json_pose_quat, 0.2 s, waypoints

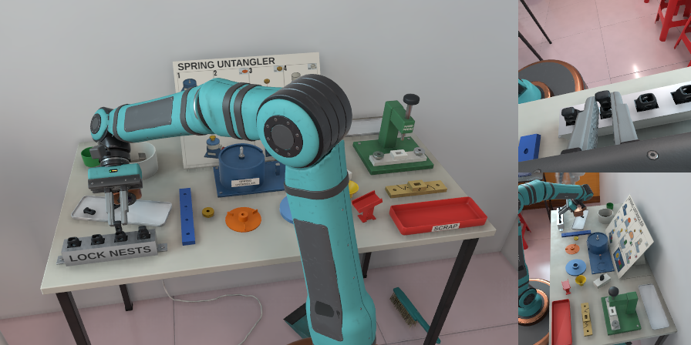R 445 379 90, -80 17 -57, 21 98 -1, 16. Base. Camera -351 371 771, 74 -30 -60, -38 -93 0
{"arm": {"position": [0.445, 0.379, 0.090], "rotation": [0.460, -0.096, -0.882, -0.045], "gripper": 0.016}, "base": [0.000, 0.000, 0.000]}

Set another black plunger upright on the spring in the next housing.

{"arm": {"position": [0.445, 0.379, 0.082], "rotation": [0.460, -0.095, -0.882, -0.044], "gripper": 0.010}}
